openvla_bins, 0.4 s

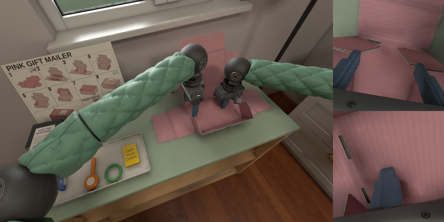R 268 -26 703, 6 59 80, -96 26 -12, 0. L 97 -21 606, 8 66 75, -27 -71 65, 79. Base. Camera 579, -6 -60 -80

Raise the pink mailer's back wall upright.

128 128 128 128 128 128 0 128 124 136 154 120 131 122 128 128 128
